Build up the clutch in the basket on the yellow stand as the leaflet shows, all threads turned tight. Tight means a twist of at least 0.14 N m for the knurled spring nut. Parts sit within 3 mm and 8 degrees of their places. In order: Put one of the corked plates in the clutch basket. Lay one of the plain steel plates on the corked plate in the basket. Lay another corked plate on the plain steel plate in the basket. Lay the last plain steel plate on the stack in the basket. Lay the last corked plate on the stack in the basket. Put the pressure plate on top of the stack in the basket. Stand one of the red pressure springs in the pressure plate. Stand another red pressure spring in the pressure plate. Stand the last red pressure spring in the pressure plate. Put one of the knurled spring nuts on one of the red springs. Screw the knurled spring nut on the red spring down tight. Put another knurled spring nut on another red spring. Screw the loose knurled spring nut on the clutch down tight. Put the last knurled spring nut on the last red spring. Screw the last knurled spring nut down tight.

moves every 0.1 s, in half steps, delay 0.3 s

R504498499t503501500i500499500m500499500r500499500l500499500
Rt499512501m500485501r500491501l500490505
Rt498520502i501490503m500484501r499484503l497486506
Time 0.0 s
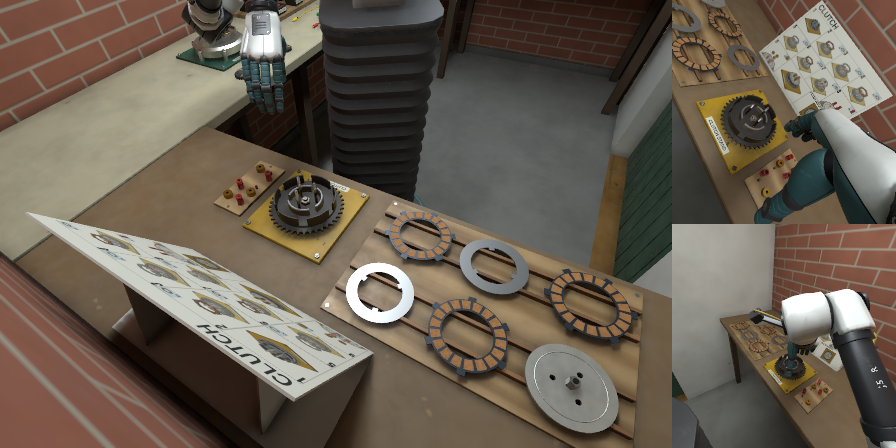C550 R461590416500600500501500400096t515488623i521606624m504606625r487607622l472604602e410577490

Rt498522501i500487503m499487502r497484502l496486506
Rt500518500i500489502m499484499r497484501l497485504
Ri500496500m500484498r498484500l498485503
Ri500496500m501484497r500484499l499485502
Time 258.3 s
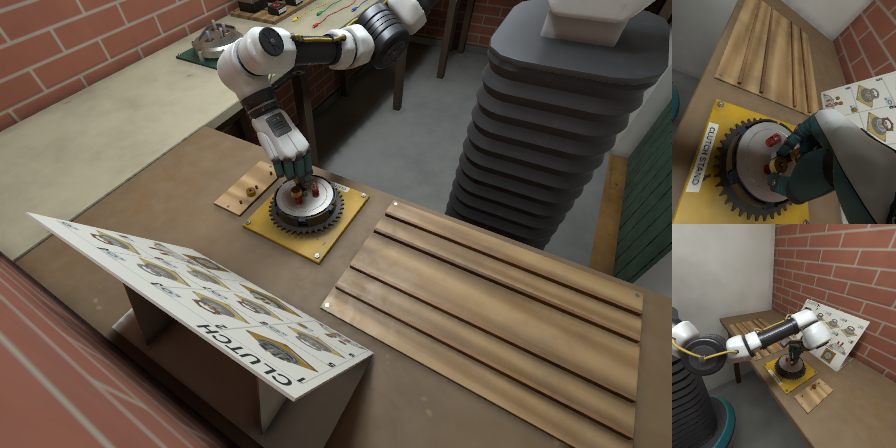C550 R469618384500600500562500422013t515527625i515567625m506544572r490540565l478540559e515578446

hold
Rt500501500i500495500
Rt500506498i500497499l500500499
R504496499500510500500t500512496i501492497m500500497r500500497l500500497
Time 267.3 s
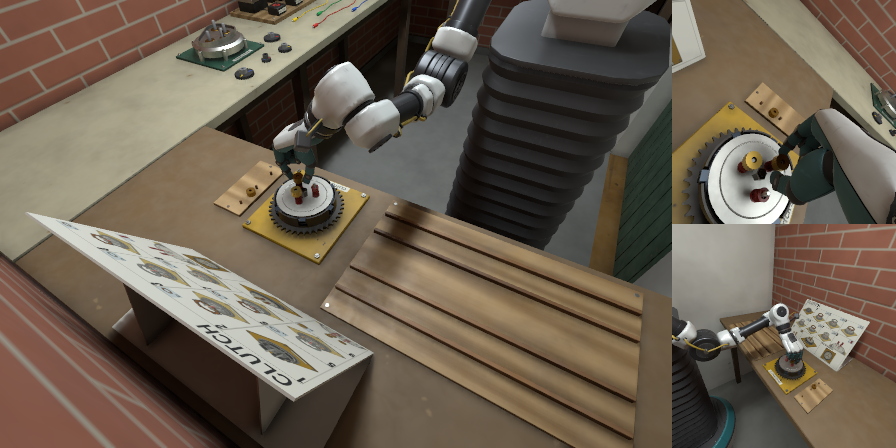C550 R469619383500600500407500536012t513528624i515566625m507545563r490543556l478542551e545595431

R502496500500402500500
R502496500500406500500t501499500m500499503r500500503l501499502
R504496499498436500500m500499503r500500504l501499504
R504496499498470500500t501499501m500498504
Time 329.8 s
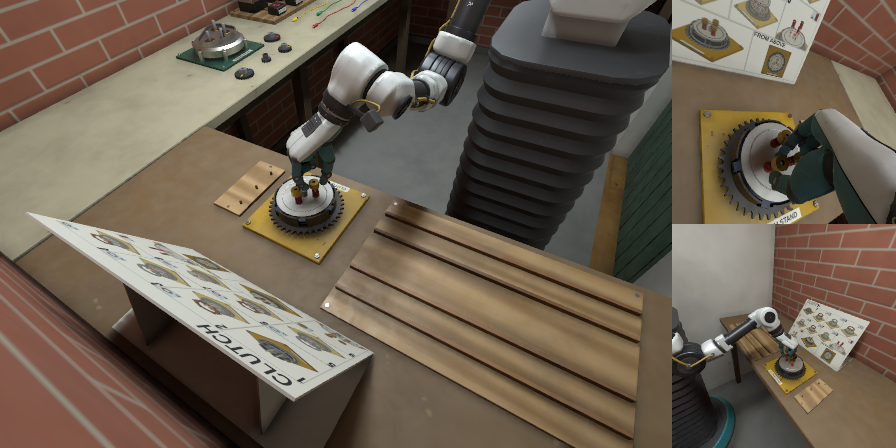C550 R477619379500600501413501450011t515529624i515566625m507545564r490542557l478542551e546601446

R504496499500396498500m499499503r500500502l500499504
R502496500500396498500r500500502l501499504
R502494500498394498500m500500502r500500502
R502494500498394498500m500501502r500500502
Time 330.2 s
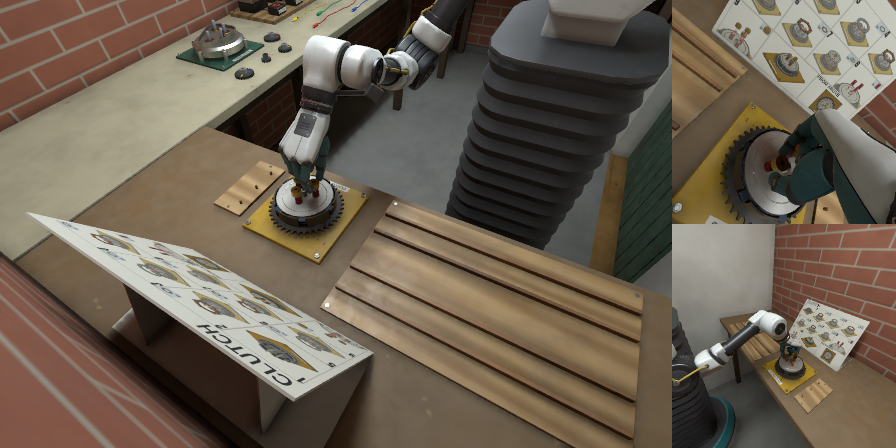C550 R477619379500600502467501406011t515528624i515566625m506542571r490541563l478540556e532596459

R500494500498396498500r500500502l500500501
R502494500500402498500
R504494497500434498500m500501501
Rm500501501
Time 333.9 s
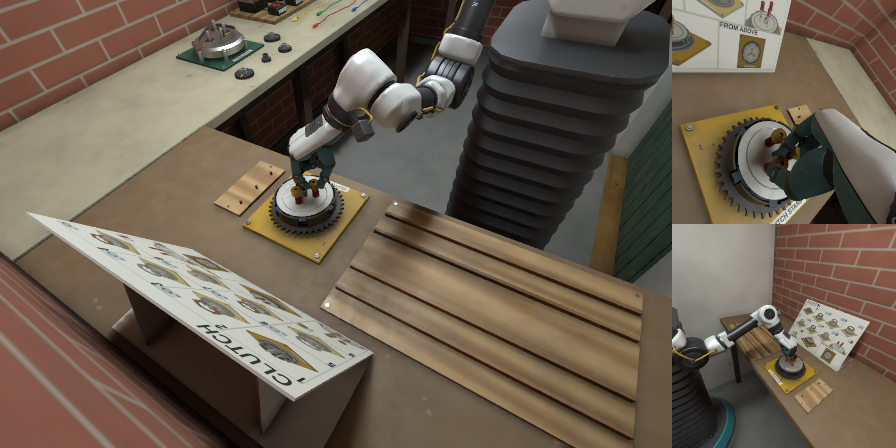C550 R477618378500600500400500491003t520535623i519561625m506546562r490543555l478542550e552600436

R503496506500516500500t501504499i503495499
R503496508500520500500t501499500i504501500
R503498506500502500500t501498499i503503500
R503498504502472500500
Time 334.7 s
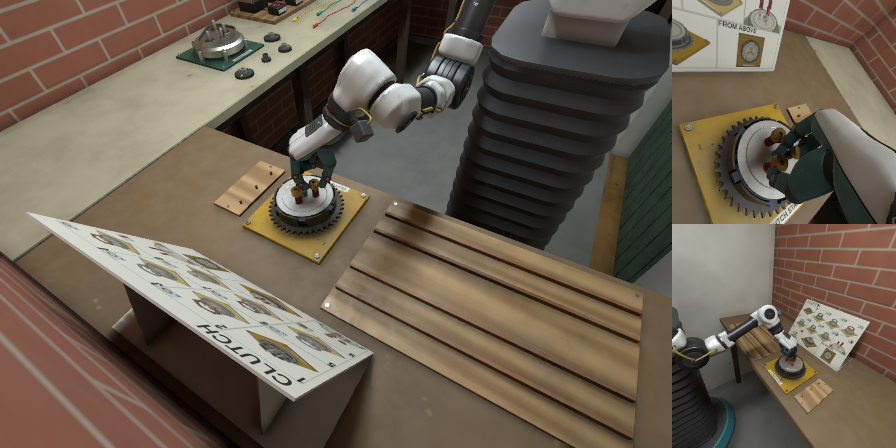C550 R477619379500600501402500479008t520532623i520564625m506546562r490543555l478542550e550601439

R504496499498394500500t496497501i497503501r500498509
R504496499500394498500i499501501m500500502r500500502l500500502
R504494497500394498500i499500500m500500501r500500501
R504494497500394498500t500499500
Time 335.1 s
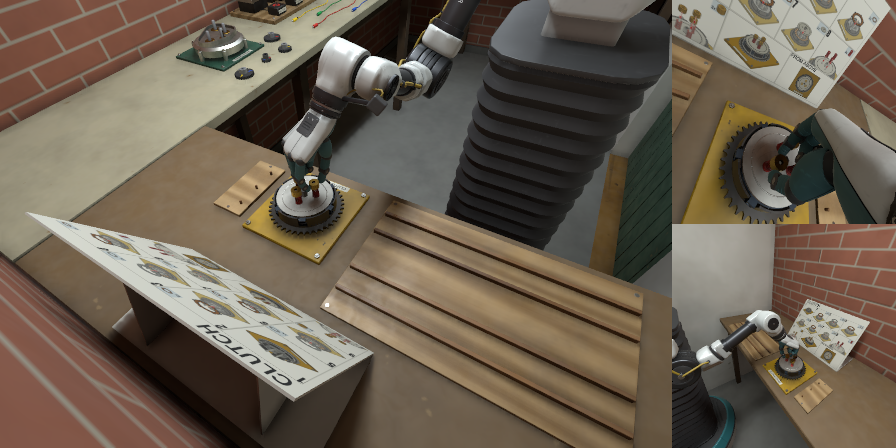C550 R477619379499600501439500421010t516530624i516566625m507543573r490540565l479539559e539600455

R502494500498394498500
R502494500498396498500
R502494500498396498500
R504494497498408498500
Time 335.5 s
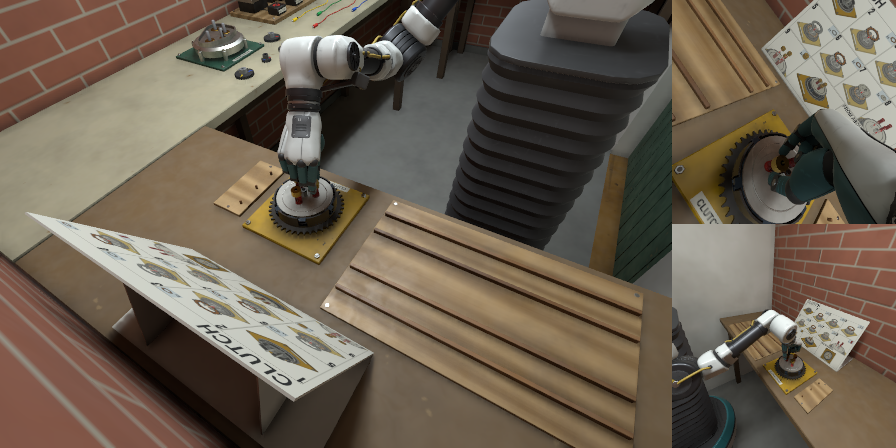C550 R477619379500600502506502400012t515527624i515566625m507543574r490540566l479539559e525591459

R504494499498442498500
R504496499500478500500
hold
hold
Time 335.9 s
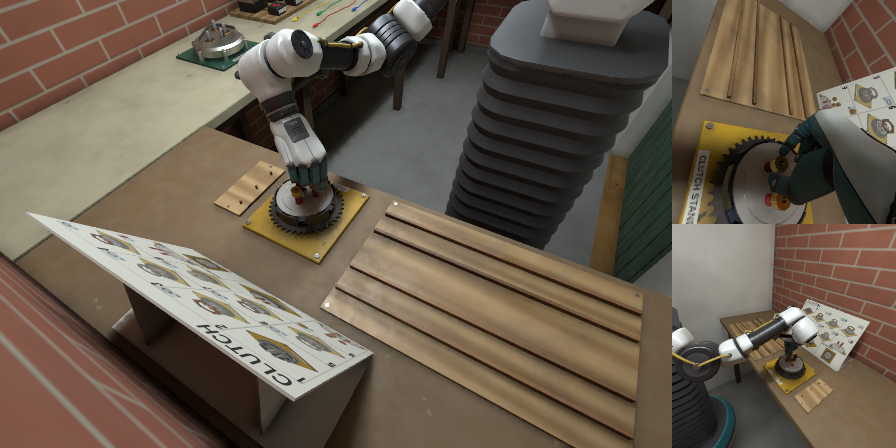C550 R477618378500600500561500421013t515527624i515566625m507543574r490540566l479539559e519582446

R502496502500500500500
hold
Rt500505500i500496500
hold
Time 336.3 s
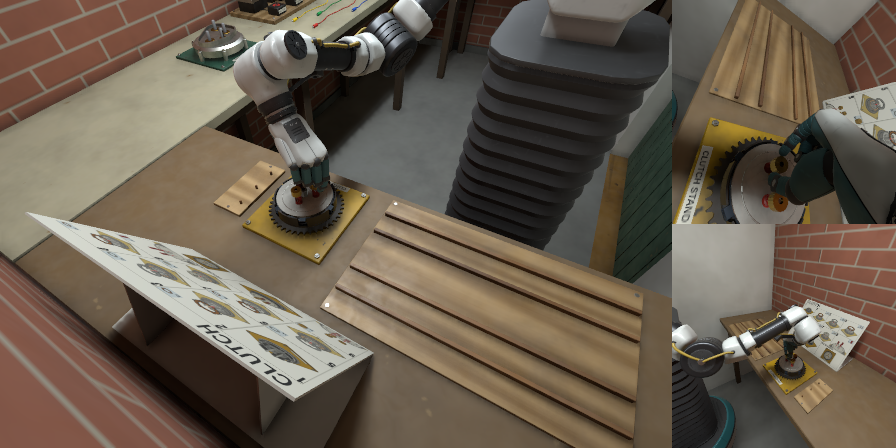C550 R477619379500600500562500422013t515527624i515566625m507543574r490540566l479539559e519582446

Rt500505500i500495500
Rt501505498i501496498
Rt501513496i502488496m500500497r500500497l500501498
Rt502517494i503484494l501500497
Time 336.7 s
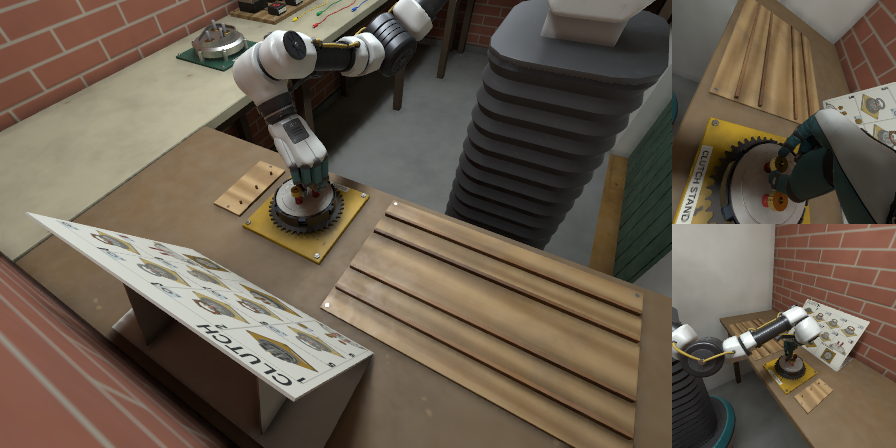C550 R477619379500600500562500422008t515530625i515563626m507543574r490540566l479539559e519582446

R504496499500512500500t502520493i503481493m500500497r500500497l501500497
R504496501500548502500t502524491i504478491m500500497r500500497l501501498
R504496501500582502500m500500497r500500497l501500498
R504494501500600500500t502520493i502483494m500500497r500500497l500500498
R504494501498604500500t505516495i501486495m500500497r500500497l500500498
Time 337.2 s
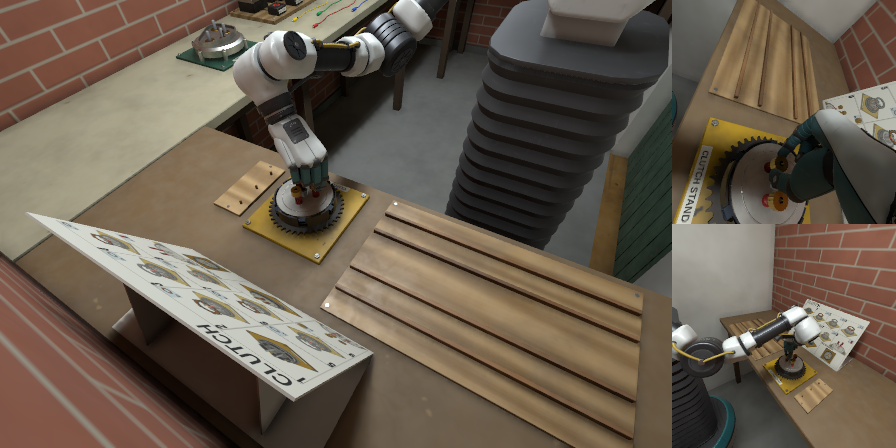C550 R477619379500600501558500418006t515531624i516561624m507544571r490540563l479539556e520584449

R502496500498604500500t507518494i501483494m500500497l500500498
R502496500500604502500t507520493i503481493m500500497r500501497l500501498
R502494500500604500500t506521492i503480492m500500497l500501498
R502496500500606502500t506522492i504479492
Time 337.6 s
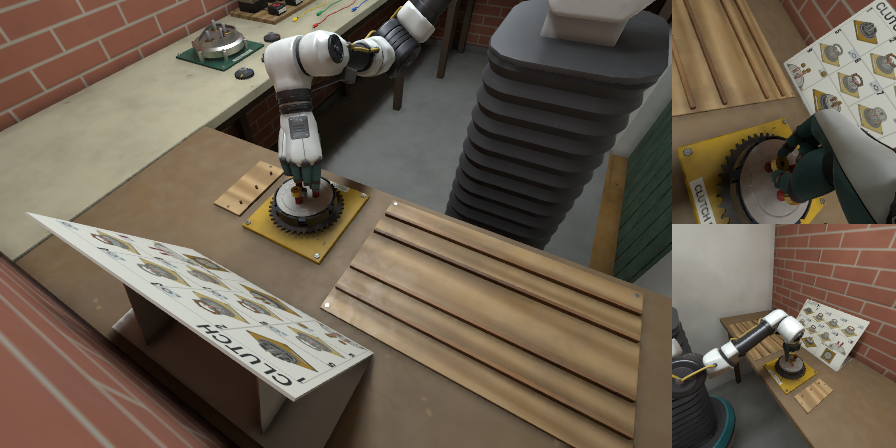C550 R477619379500600500494500400005t512533624i516561625m507544567r490540559l479540554e528593461

R502496500500604502500m500501498r499501499l500501499
R504496501502606502500t505521492i504480492
R504496499502604500500t505520493i502481493r499502499
R504496499502592500500
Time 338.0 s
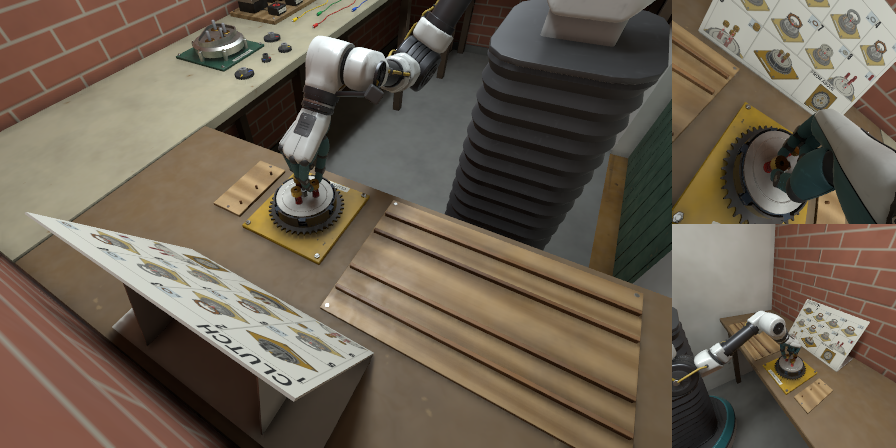C550 R477619379500600500430500428005t514533624i516561625m507544564r490541557l479541552e543601451

R504494499502558500500t505518494i500482493
Rt506517494i501483493
Rt506516495i502484494
Rt504510497i501491497
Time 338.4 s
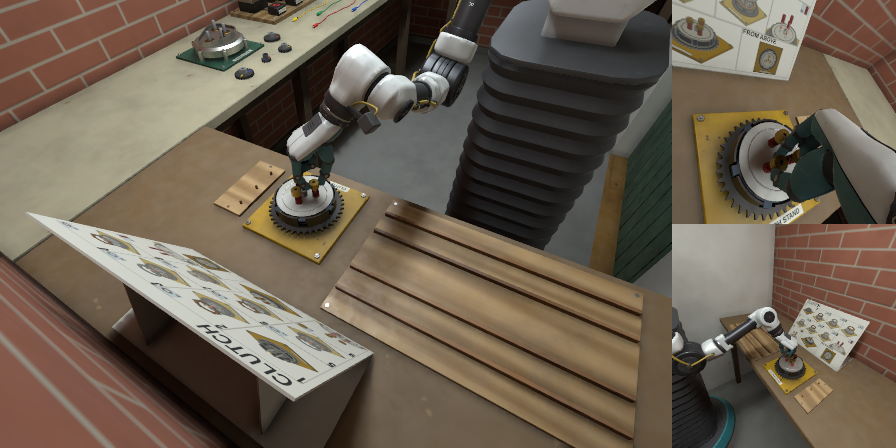C550 R477619379500600499401500486005t514533624i517561625m507545563r490543556l478541551e551601437

Rt503509497
Rt503512496i501489496
Rt503515495i502485495
R506494499t504520493i504480492
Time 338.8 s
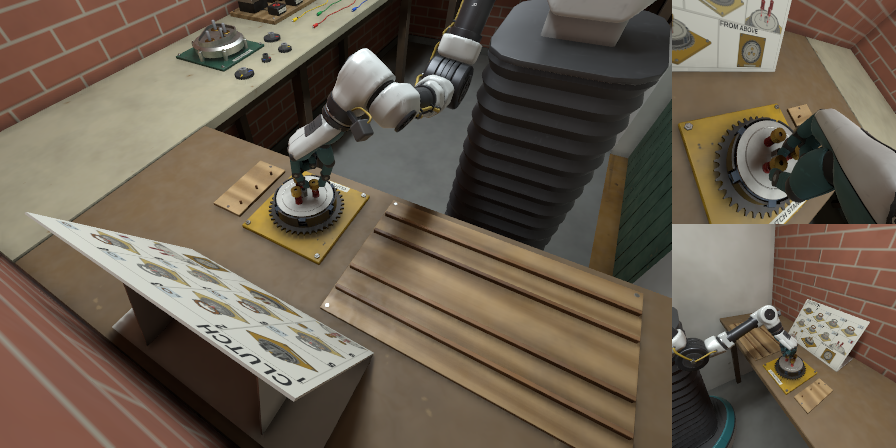C550 R477619379500600500400500490006t516532624i516562625m507545563r490543556l478541551e551600437

Rt504523492i504477491
Rt504516495i503482494
Rt503518493i503480492
Rt504519493i504478492
Rt503518493i503480492
R504494499500510500500t501508497i501491497
R504494499500522500500t500499500i500501500
R504494499500514500500t500497500i500503500
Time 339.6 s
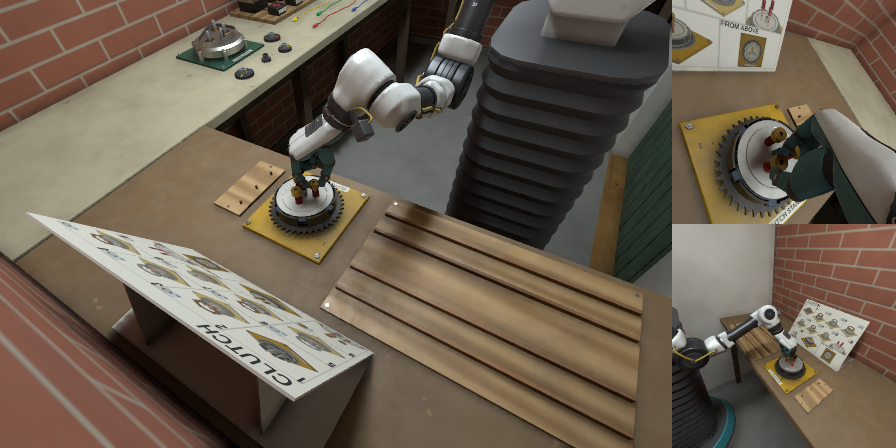C550 R477619379500600501401500490005t516534624i516562625m507545563r490543556l478541551e552600436

R504494501500490500500t501497500
R503496504500452500500
R503498504500422500500
R502498502500404500500
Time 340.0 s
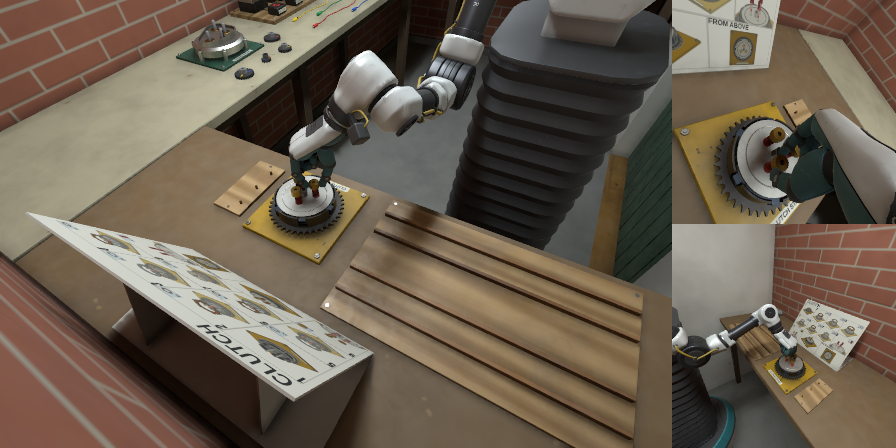C550 R477618378500600500400500498009t515531624i515566625m507545563r490543556l478541551e552600435

R502496500498398500500
R502496500498396500500
R504496499500394500500t500499500m500499503r500499502l500499502
R504496499500394500500t500498500m500499507r500499504l501497503
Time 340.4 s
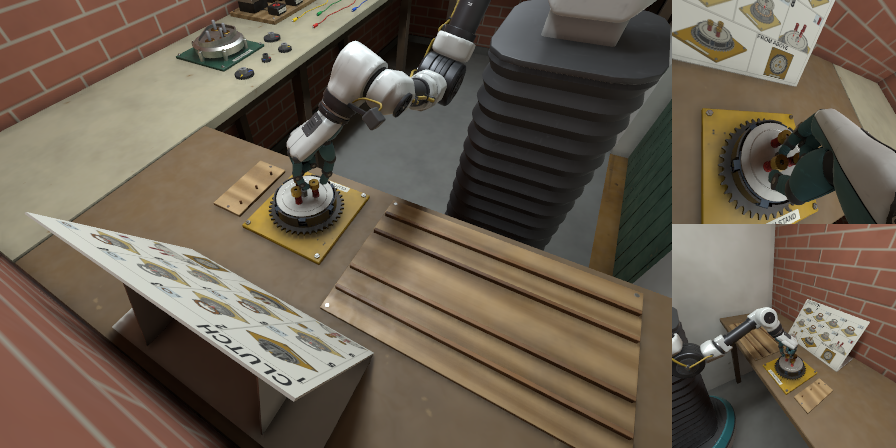C550 R477619379500600501415501447010t516530624i515566625m507545563r490543556l478541551e544601449

R504496499500394498500t499498501m499499508r501497505l501498505
R502496500500396498500m499500507r500499506l500499503
R502496500500396498500m500500505l500500502
R502496500498396498500m500500502r500501503l500500502
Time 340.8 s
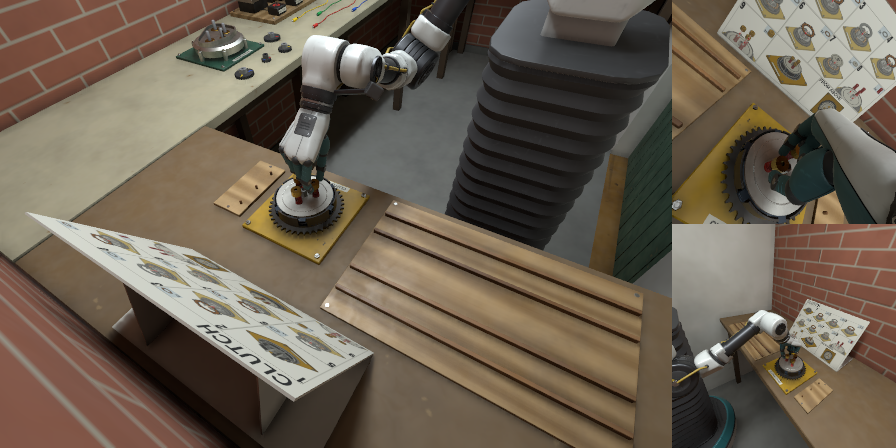C550 R477619379499600501471501404011t516529624i515566625m507543567r490541559l478539554e530594460

R502494500498398498500m500500502r500500502
R502494500498424498500i500501500r500500502l501500502
R504494499500462500500l501500502
hold
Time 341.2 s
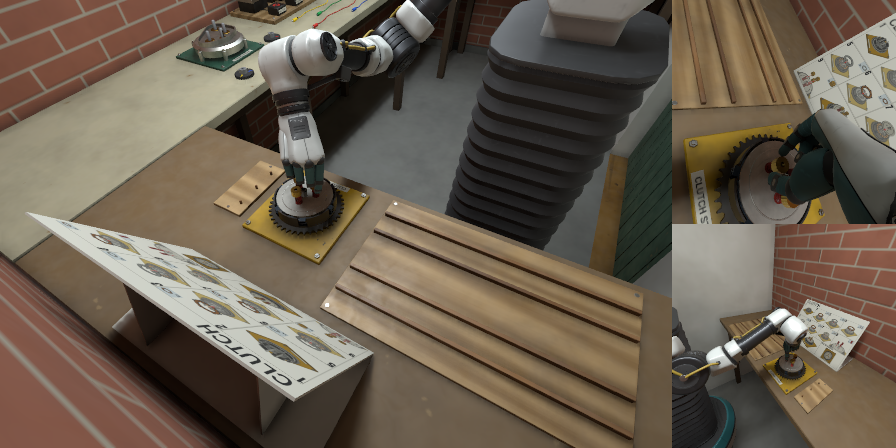C550 R477619379500600500541501409012t515528625i515566625m506543573r490541564l478539557e520585451

Rl500500501
hold
hold
hold
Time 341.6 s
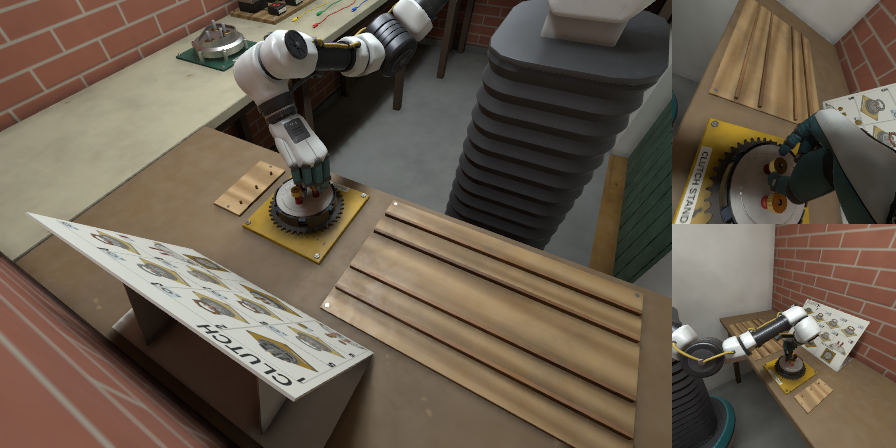C550 R477618379500600500563500422013t515527625i515567625m506543574r490541566l479539559e519582446

R502498500
R500498500
hold
hold
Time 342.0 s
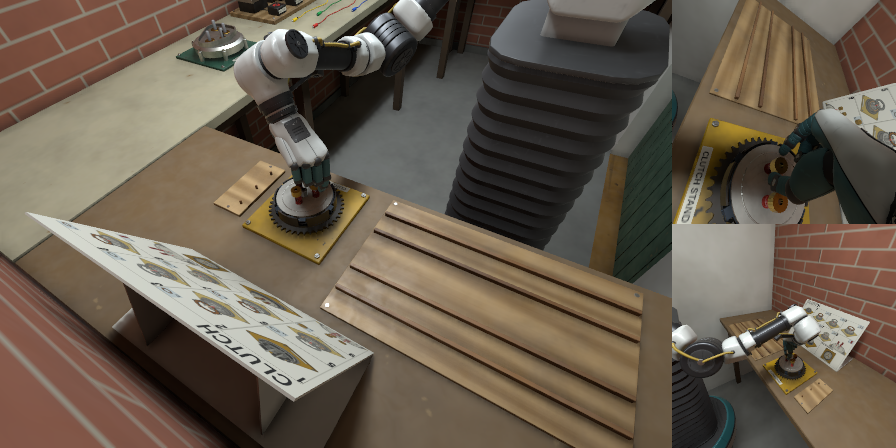C550 R477618379500600500562500422013t515528625i515567625m506543574r490541566l479539559e519582446

hold
Rt500505500i500496500
hold
Ri500496500
Rt500502499i500499500
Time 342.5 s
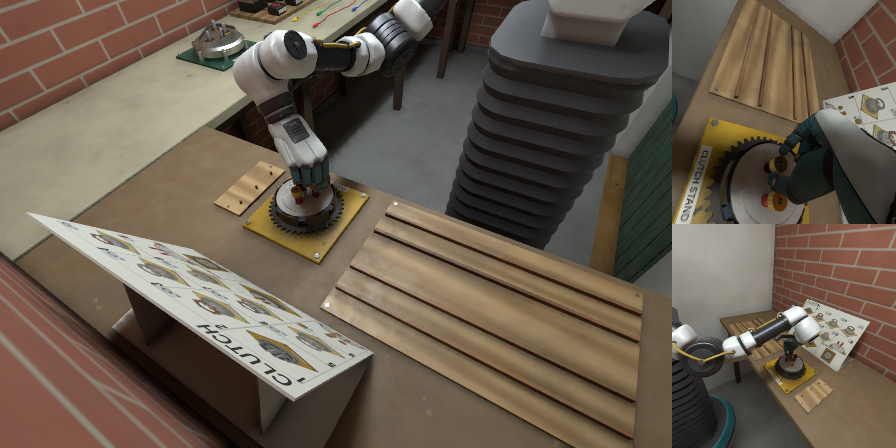C550 R477618379500600500562500422011t515529625i516566625m506543574r490541566l479539559e519582446

Rt501510497i501493498m500500499r500500499l500500499
R504498499t502518494i502485495m500500497r500500497l501500497
R504498499500512500500t503526490i504478491
R504496499500548500500t503527489i504477490m500500497r500500497l501501497
R504496501500582500500i503479491m500500497r500500497l501501497
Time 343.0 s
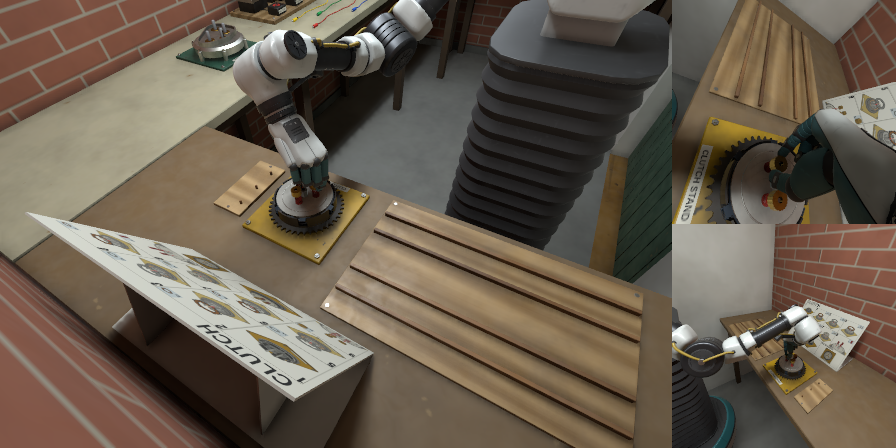C550 R477619379500600500562500422006t515532624i516561625m506543573r490541565l478539558e519582446

R506496501498600500500t504528489i501477490m500500497
R506496499498604500500t507528489i500476489m500500497r500500497l500500498
R504496497498604502500t509527489i502477490m500500497l500500498
R502496498500606502500t510524491i504480492m500500497r500501497
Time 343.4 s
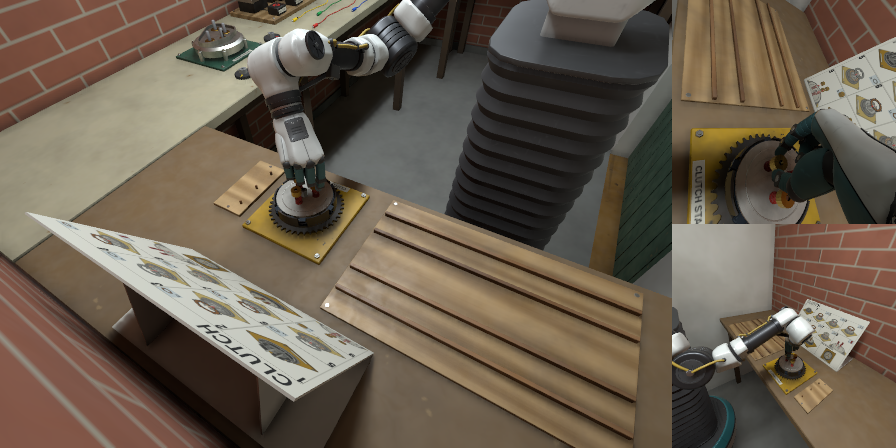C550 R477619379500600501521501402004t511533624i518561625m506543569r490540561l479540554e523589457

R502496500500606500500t510521492i501483493m500500497l500501498
R504496499500604500500t512519494i498485494m500500497r500501498
R502496500500604502500t513519493i499485494m500501498
R500496500500464500500t514519493i501485494r500501499l500501499
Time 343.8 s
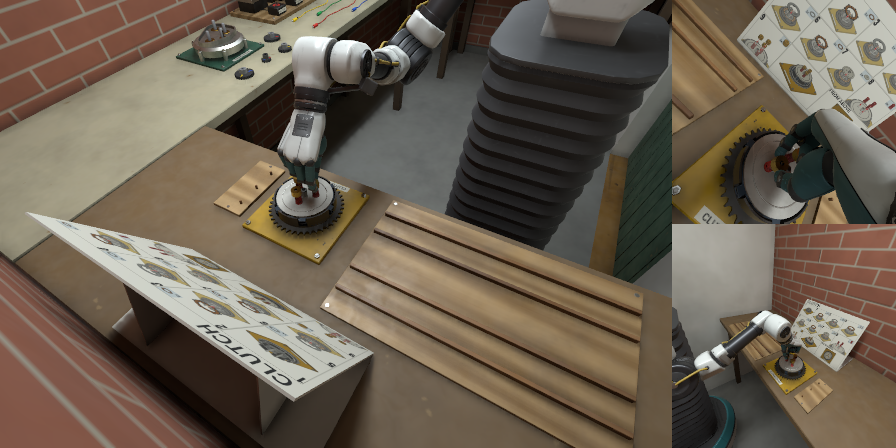C550 R477619379500600500452500412004t509533623i519560625m506543565r490541558l479540552e535598458

Rt509518494m500502499
R493494511500426502500t500512496i502488496r499501499
Rt493508497i502488496r499501499
Rt492506498
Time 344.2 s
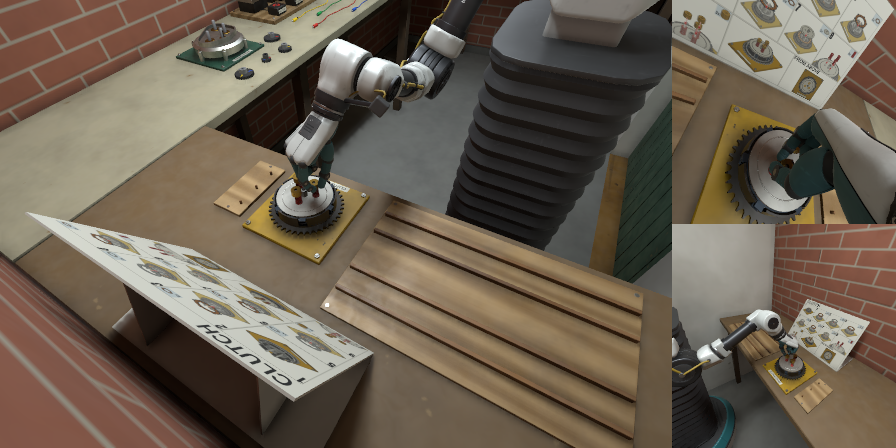C550 R478619377501600500440501420000t524543620i516556623m506544563r490542557l478541551e538599455

R499494510502508502500t494501500i502490496m500499501r500500501l500500501
R496494515502520502500t492492503i500498499m500498504r500498503l501498502
R494494517503516504500t491482505i499507501m500500506r500499505l501498505
R494494517503494504500t490478506i498509502m500499507r500499505l501498507
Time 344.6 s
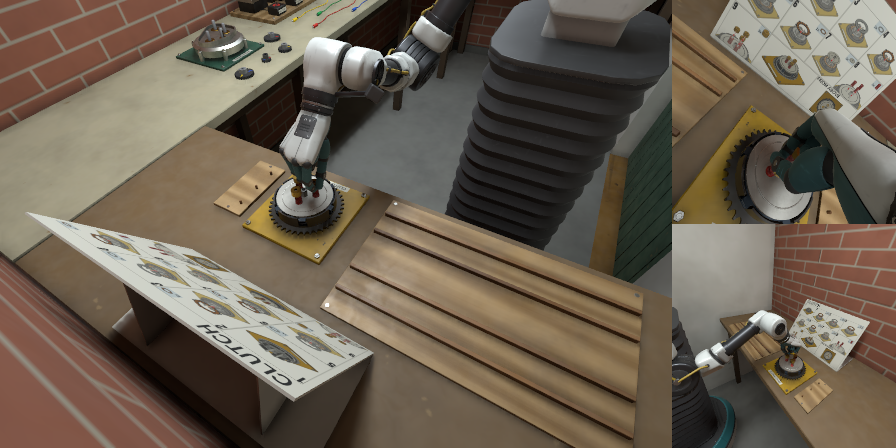C550 R478619377501600500449500414000t525549619i517556624m506545563r490543556l478542551e536598457

R496496517502470502500t488475506i498509502l500499506
R496502515504456499500t486473506i499504501m500500502r500500502
R497506510502460500500t485475504m500500502r500500502
R500500500500476500500t494493500m500500502r500500502
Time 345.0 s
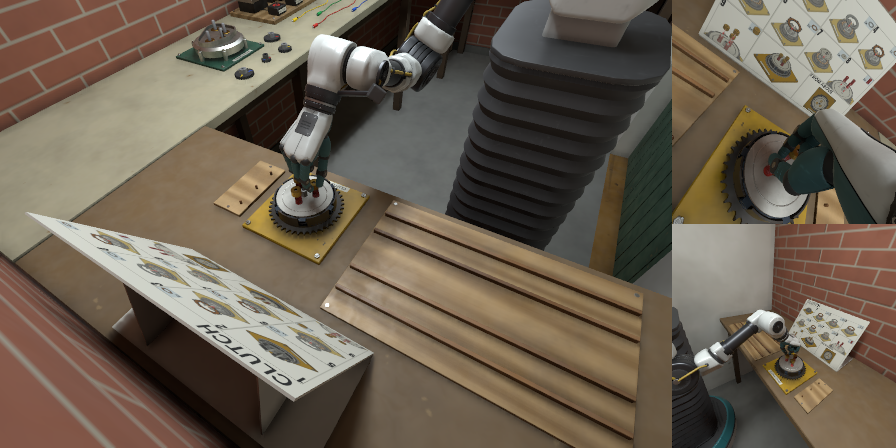C550 R477617378499600499450499414000t525541621i515566626m507543570r490541562l479539558e535598458

Rt501504499r500500502l501500501
Rt504508499i501498499m500500502
Rm500500502r500499501
R502496502i500499500r500499501
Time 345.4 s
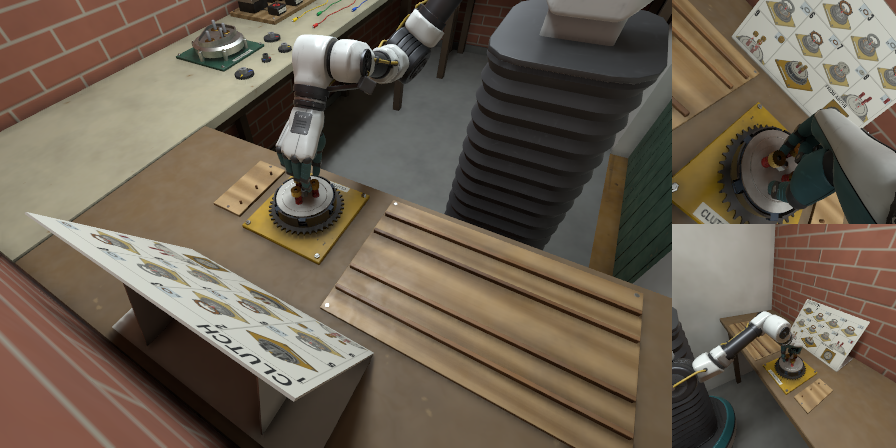C550 R476619380500600500466500406019t512521625i515567626m507543572r490541564l478539559e531596461

hold
R502498500
R503498495
R505498493
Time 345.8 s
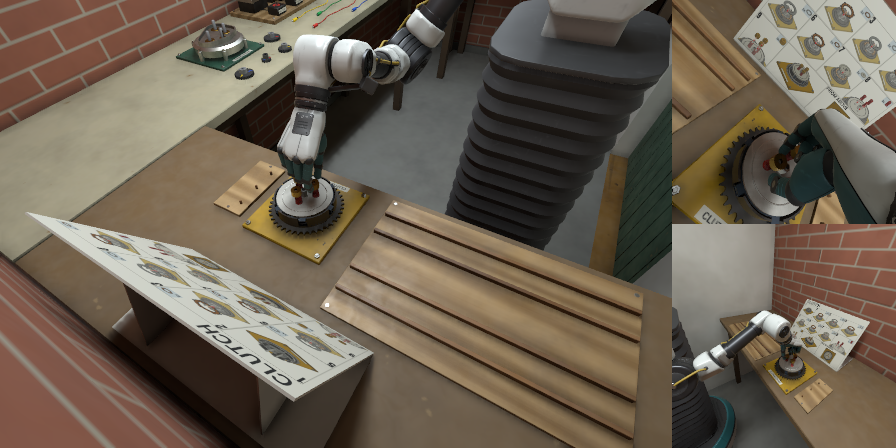C550 R477618380499600500466500406013t515527624i515567626m507543574r490540566l479539560e531596461

hold
hold
hold
hold
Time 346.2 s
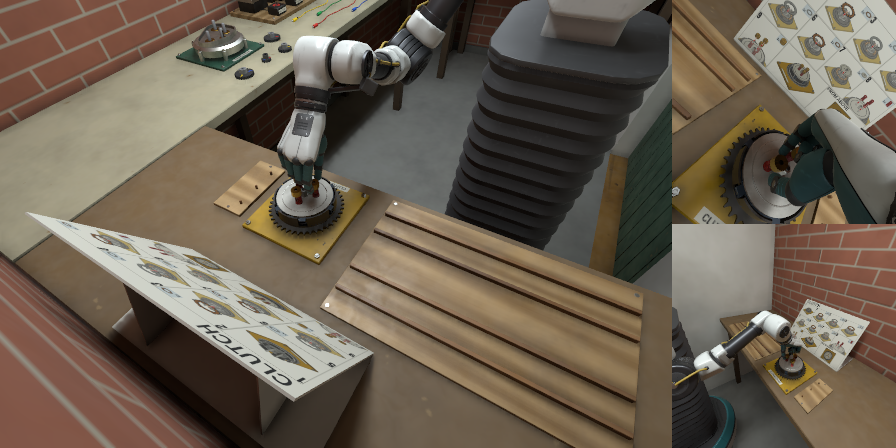C550 R477619379500600500466500406013t515527624i515566626m507543574r490540566l479539560e532596460

hold
Rt500509501i500494500
R500496500500500498500
Rt500504500i501493500
Rt501507497i502491497
Rt502520492i504479492m500500498r500501498l500500498
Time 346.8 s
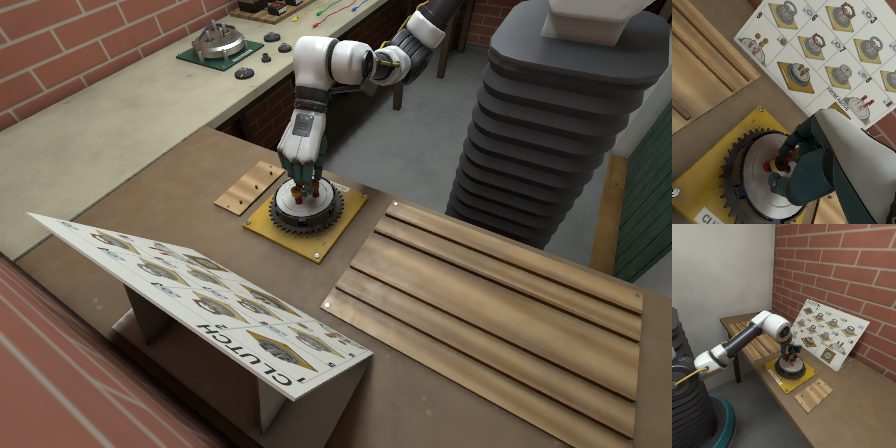C550 R477619379500600500466500406008t515530625i515564626m507543574r490540566l479539560e532596460

Rt503529488i505471487m500500497r500500497l501500497
Rt504533485i505468484m500500497r500500497
R504494501500502502500t505536483i506466482m500500497r500500497l501501497
R502494502500516502500m500500497r500500497
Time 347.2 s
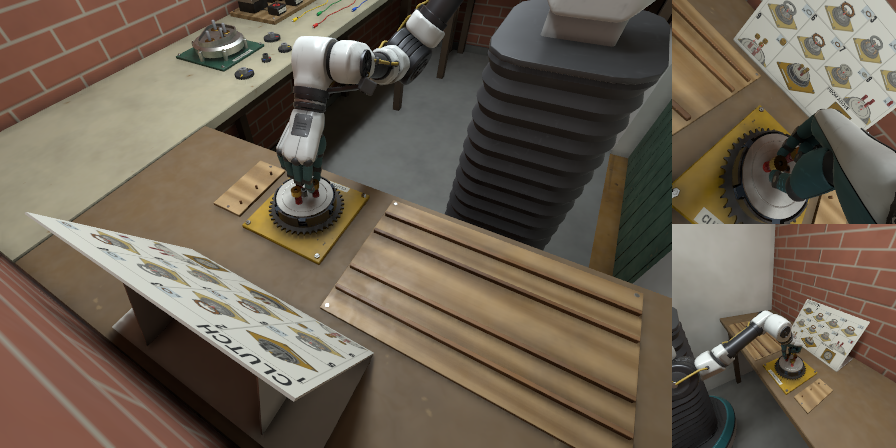C550 R476619379501600500466500406006t515532624i517561626m507543573r490541565l479539559e531596460

R502494500500532500500m500500497l500500498
R502494500500542500500t507533484i506467483m500500497r500500497l500500498
R502496502500542500500t508532486i506469485m500500497l500500498
R500496502500544502500t510530487i505471486m500500497r500501497l500501498
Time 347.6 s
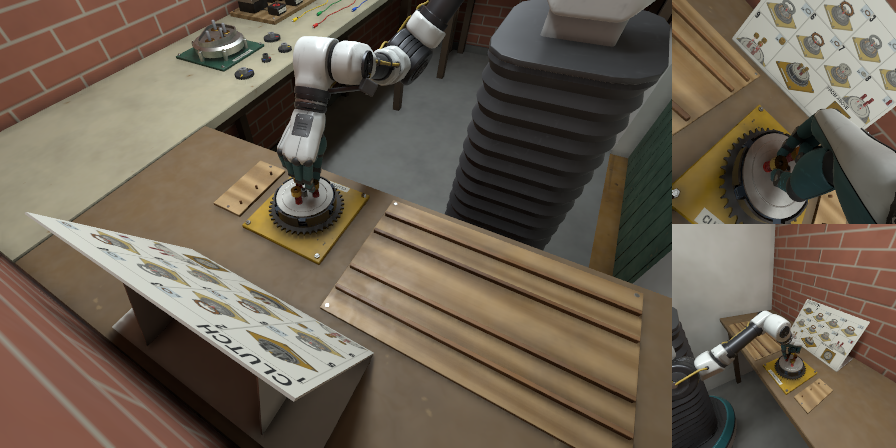C550 R477619379500600500460500408005t513533624i516561625m507543569r490540561l479540555e534597459

R500494502500544502500t511529488i504473487m500500497l500501498
R504494499500542500500t511527489i505474488m500501498
R506496499500542500500i504476489m500501498r500501499l500501499
R506496499500542500500t510526489l500501499
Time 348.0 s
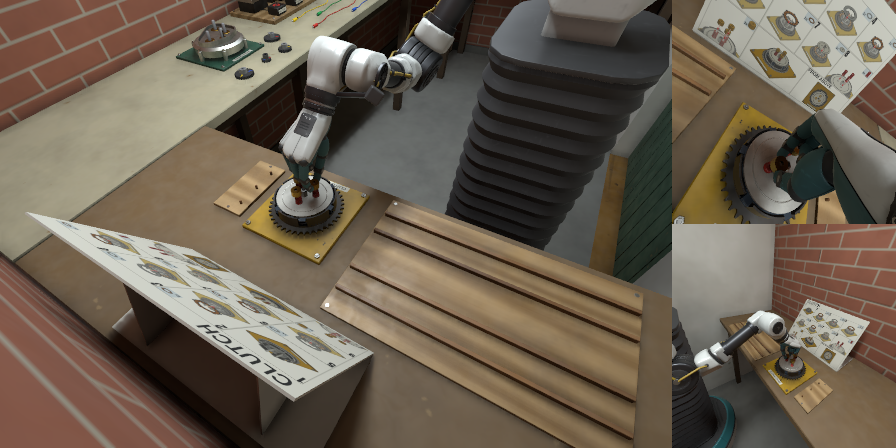C550 R476619379500600500435500424004t511533624i516560625m507544565r490541558l479540553e540600454

R504496499502542500500r500501499
R504496499502542500500t511527489r499501499
R504494501500540500500t513529488i505475489
R504494501500526500500t514530487i505474488
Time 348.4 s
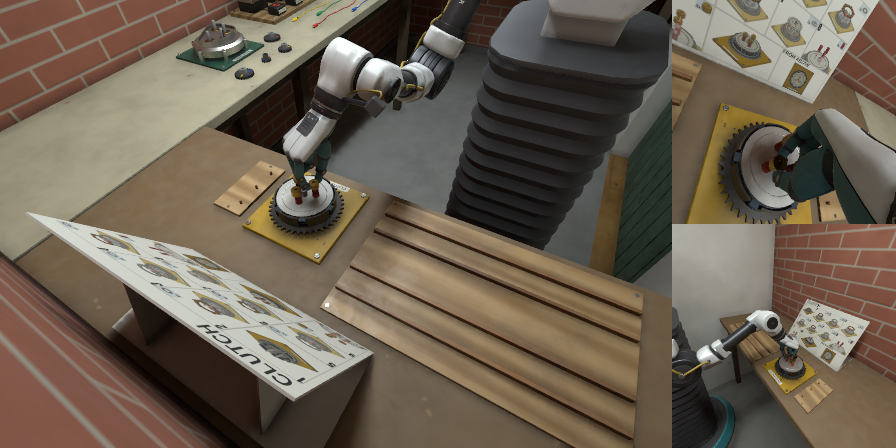C550 R476619379500600499416500445005t511533624i516560625m507545563r490542557l478541551e545602448

hold
hold
Rt512523492i503480492
Rt505508498i501493498
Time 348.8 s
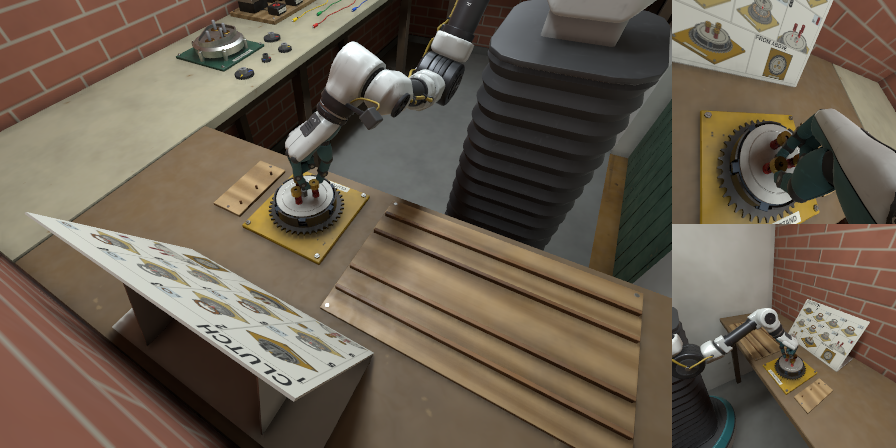C550 R476619379500600499406500465004t509533623i516560625m507545563r490542556l478541551e548602443

Rt500499500i500501500
Rt500497500i500503500
Rt501495500i500504500
hold
hold
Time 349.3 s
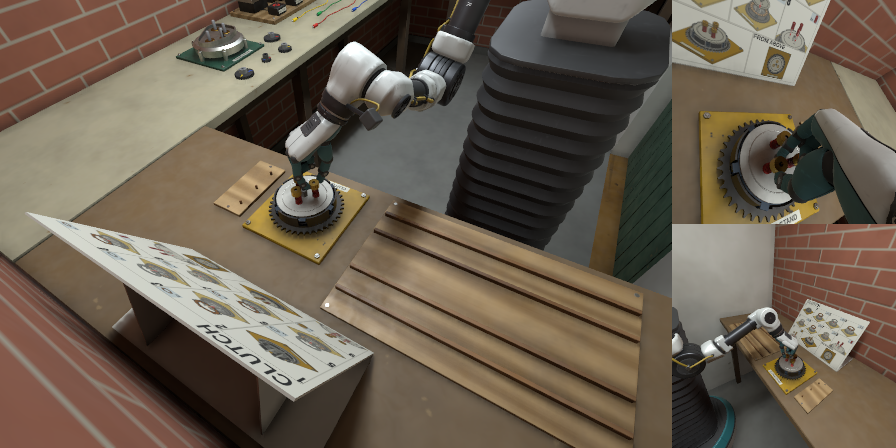C550 R477618379500600500406500465008t508531624i516563625m507545563r490542556l478541551e548601443

R502498500t501498500m500500501r500500501l500500501
Rt503499501i499501500m500499505r500500503l500500503
Rt504500501m500500506r500499504l500499503
Rt504501501m499500506r500498507l501498505
Rt503501500m499500503l501499503
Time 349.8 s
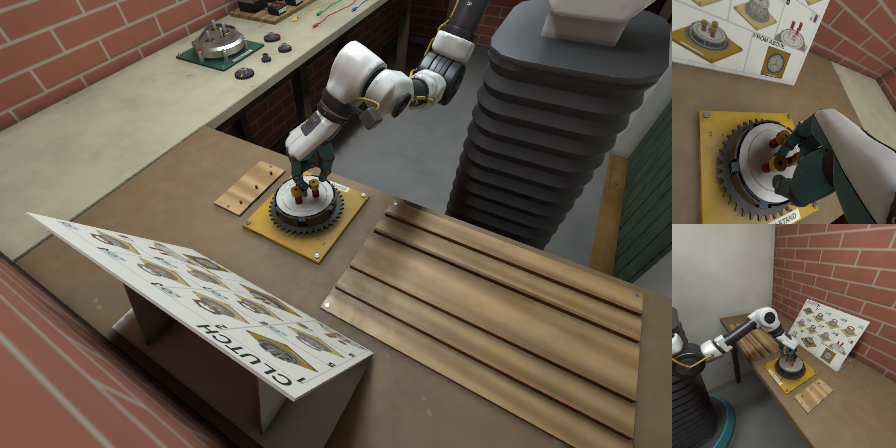C550 R477618379500600500406500465013t510527624i516565625m507544563r490542557l478541552e548601443

Rm500500502r500500503l500500503
Rm500500502r500500502l500500502
R502486502m500500502r500500502
R502466502m500500502
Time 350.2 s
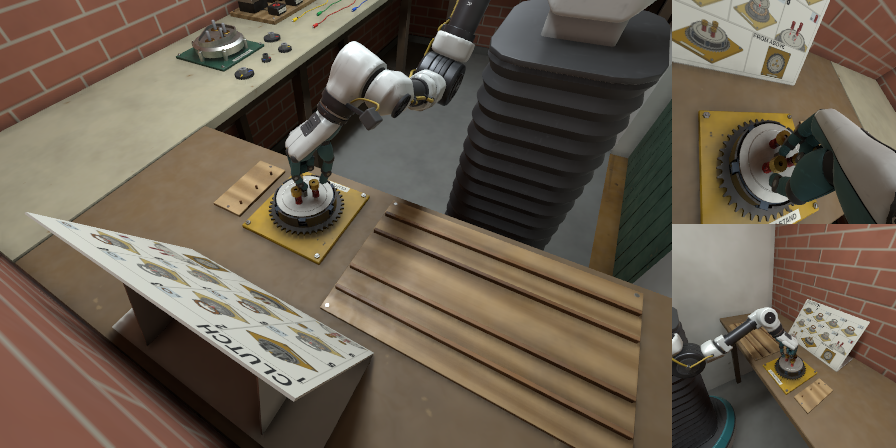C550 R477618379500600500406500465013t514527624i515566625m506544570r490540564l478540557e548601443

R505442509500494502500m500500502l501500501
R511424523500484502500m500500502
R518426540500472500500m500500502
R521440552500464500500l500499501
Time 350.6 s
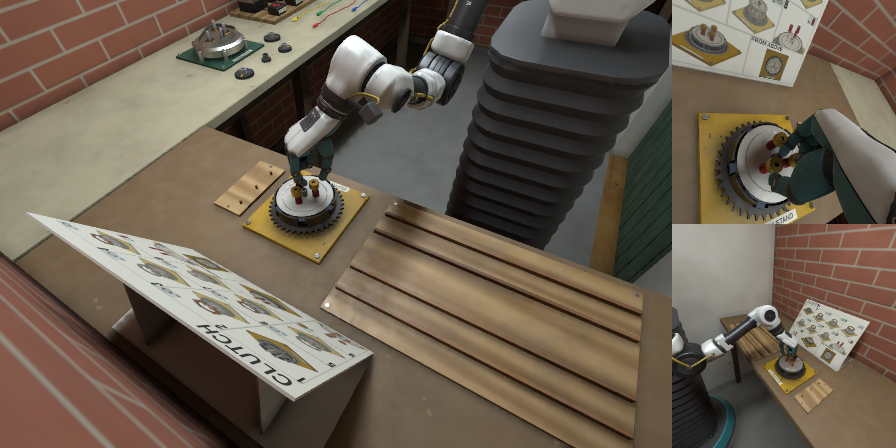C550 R477613379500600500407500464012t514527624i515566625m507544572r490540565l478540559e547601442

R522454557500460500500
R524460555500460500500
R523464551500462498500
R522468543500466498500
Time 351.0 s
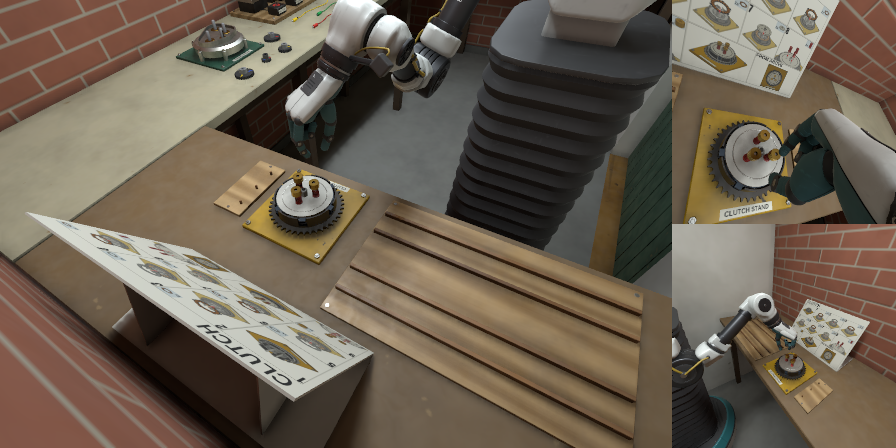C550 R480601389499600500417499444012t514527624i515566625m507543574r490540566l478539560e538599456

R520472540500470498500
R516476530500476500500
R511480523500482500500
R508484517500486498500
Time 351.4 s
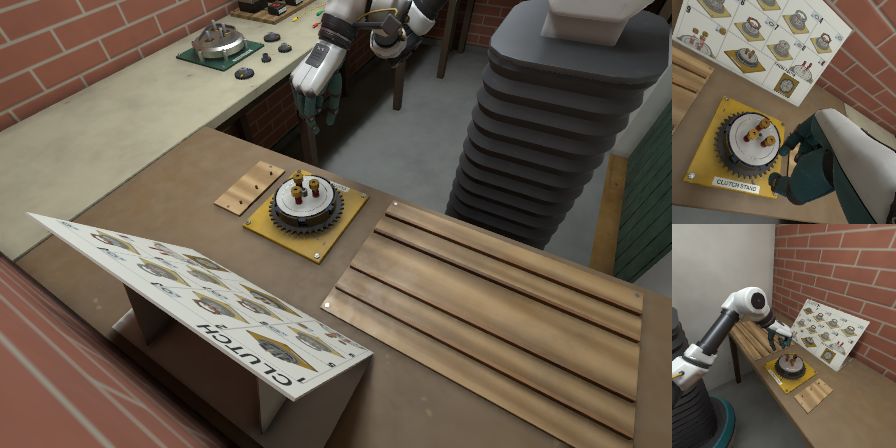C550 R483595398499600500433499426012t514527624i515566625m507543574r490540566l478539560e523587482

R509490509500488498500
R508494501
hold
hold
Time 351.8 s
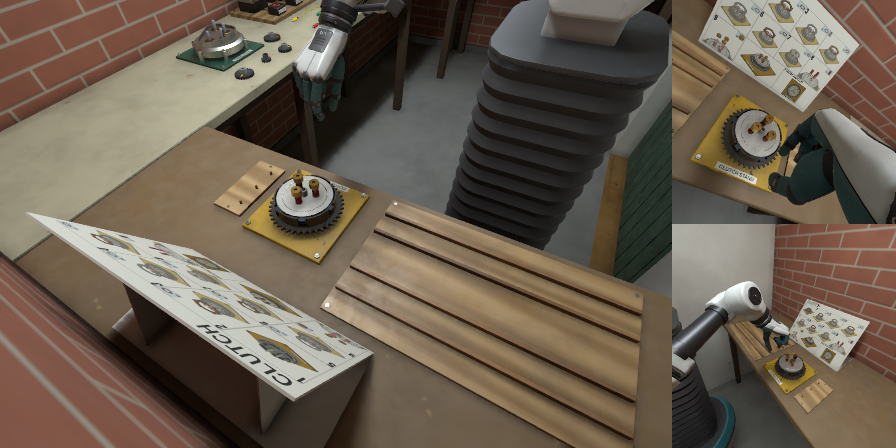C550 R485592403499600500441500419012t514527624i515566625m507543574r490540566l478539560e512562501

hold
hold
hold
hold
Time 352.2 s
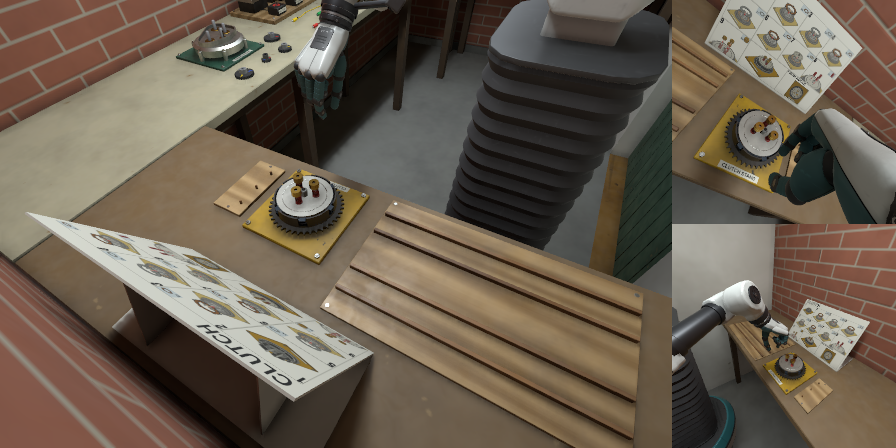C550 R486592403500600500442500419012t514527624i515566625m507543574r490540566l478539560e511559502

R501498494
hold
hold
hold
hold
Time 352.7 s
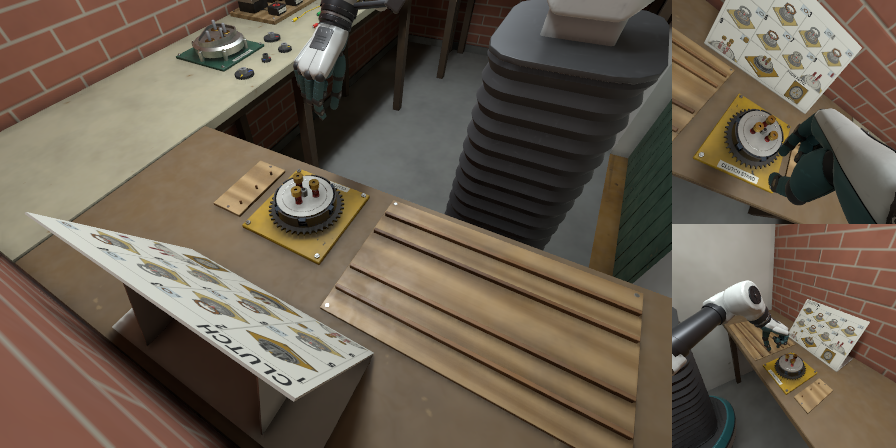C550 R485592402500600500442500419012t514527624i515566625m507543574r490540566l478539560e512562501

hold
hold
hold
hold
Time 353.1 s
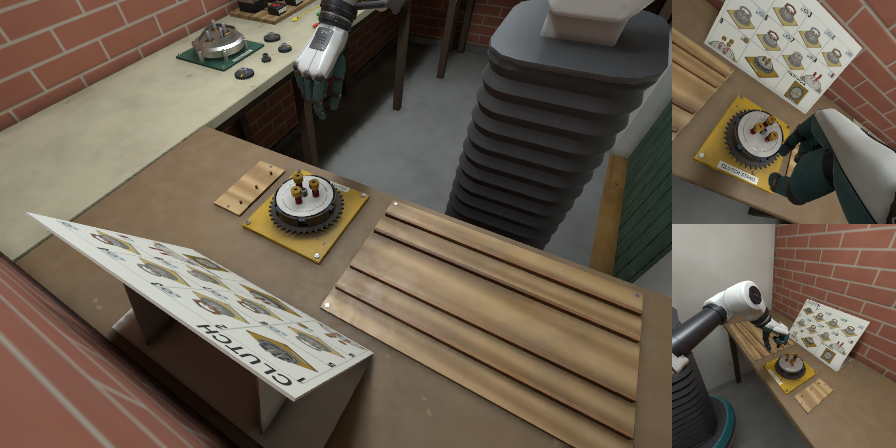C550 R485592402500600500442500419012t514527624i515566625m507543574r490540566l478539560e512562501

hold
hold
hold
hold
